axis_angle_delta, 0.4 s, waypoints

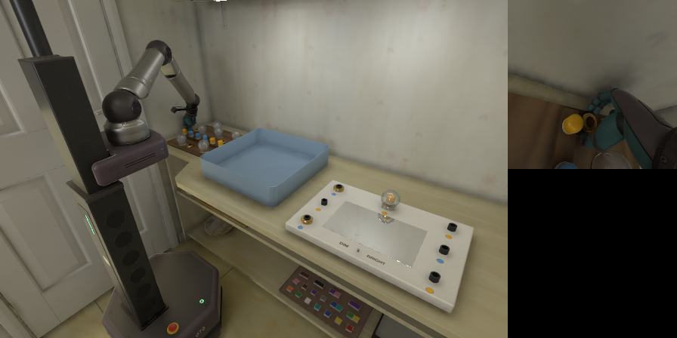R 572 391 23, 0 0 -100, 33 94 0, 47, tips 15 16 124, 24 77 125, 7 78 125, -10 40 66, -21 39 60. Base. Camera -314 -907 606, 64 58 -49, 65 -76 -5

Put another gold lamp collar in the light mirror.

position: 0.0 0.0 0.0; rotation: -0.21 -0.73 -0.65 0.1; gripper: 3.6; thumb: 0.0 0.5 0.0; index: 0.0 -0.5 0.0; middle: 0.0 -0.5 0.0; ring: 0.0 0.0 0.0; little: 0.0 0.0 0.0
base: 0.0 0.0 0.0
